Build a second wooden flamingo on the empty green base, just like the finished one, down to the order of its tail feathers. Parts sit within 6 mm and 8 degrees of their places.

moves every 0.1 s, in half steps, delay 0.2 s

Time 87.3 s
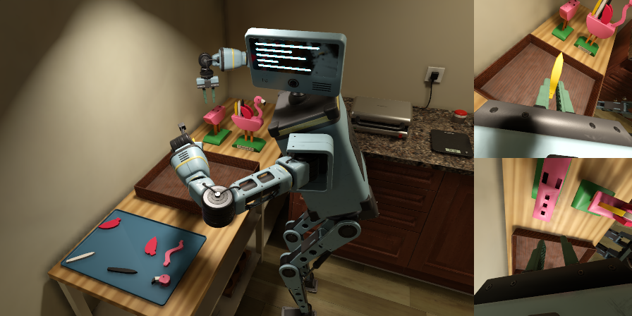C534 R453686648506597478598498520030e526638665 L442693545501564577600500499014e475668434

R480472388480452509500 L504506514e495498509
R482478387480454509500 Le497502503
R482476387479454512500
R482482387477454513500
R481482386476454515500
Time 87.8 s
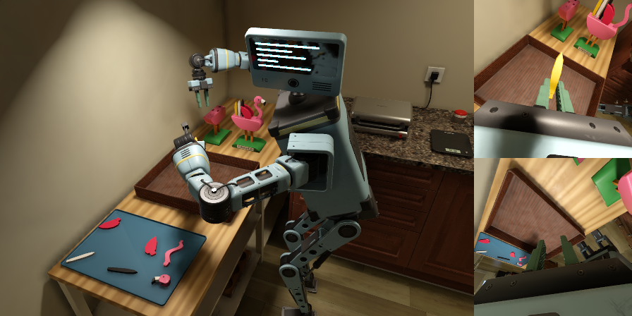C534 R448678618512593465579513559030e515637656 L443695548501564577600500499014e474667437

R484488387476456515500
R484490387477456517500e467508456
R484494387475456518500
R487496388474458520500
R490506390473458523500
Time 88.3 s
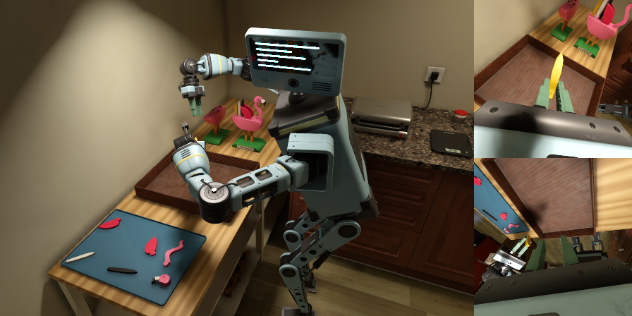C534 R444674591515586452549535580030e507639646 L443695548501564577600500499014e474667437

R493512398474458525500
R497520407475460522500
R503528429480470518500
R505530454486482513500
R504520479
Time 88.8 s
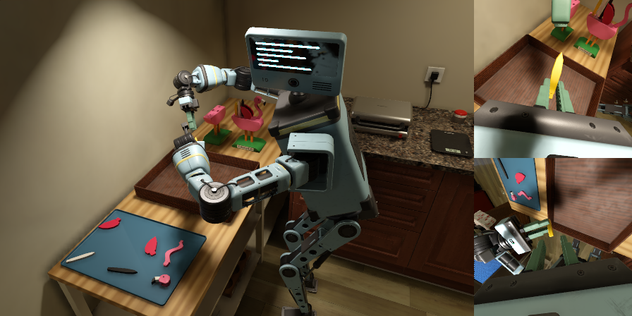C534 R443678562520576439505562579030e497648633 L443695548501564577600500499014e474667437

R502506495
R500500500500500500500
hold
hold
hold
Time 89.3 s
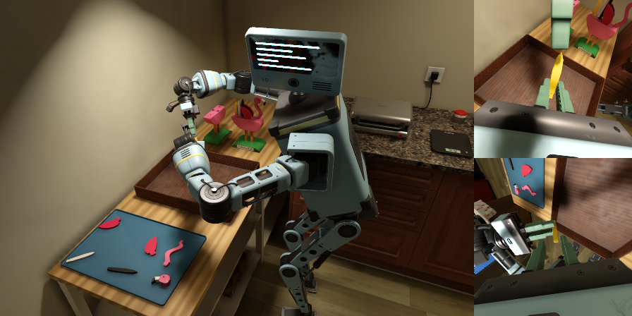C534 R443681559520575437501564577030e497651633 L443695548501564577600500499014e474667437

R502518495501502502500
R505534487501504502500
R505540478
R506534475
R505522482
hold
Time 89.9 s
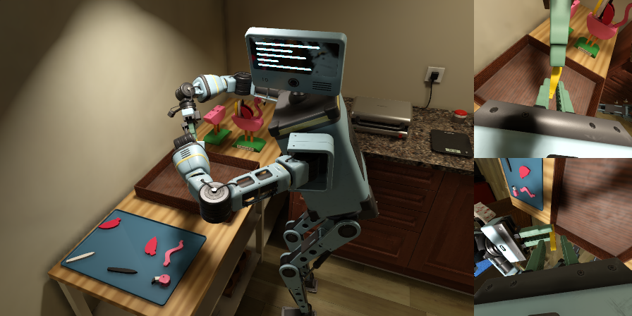C534 R445688555519575437502564577030e496654633 L443695548501564577600500499014e474667437

hold
hold
R500500500500502500470
hold
hold
hold
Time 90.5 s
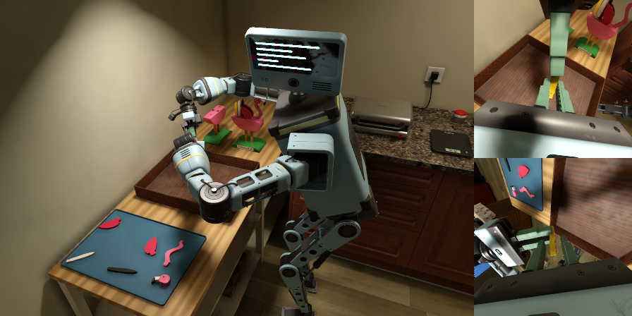C534 R445689554518575437503564577023e496654633 L443695548501564577600500499014e474667437

hold
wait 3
L500500500500500500514
hold
hold
hold
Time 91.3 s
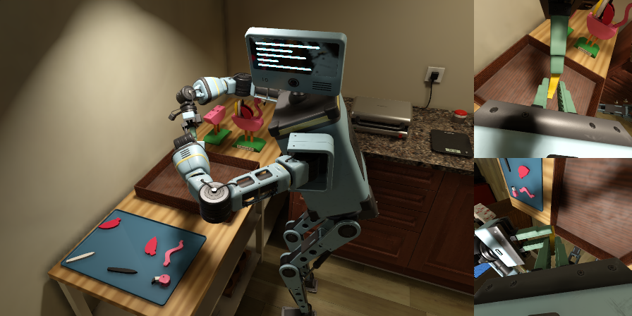C534 R445689554518575437503564577009e497654634 L443695548501564577600500499026e474667437

R499506512502502499500 L501494493
R499520531504508494500e508498518 L501484482
R502526558509520487500 L498476470
R505520583516534482500 L496474462
R508508601521542478500 L489472452
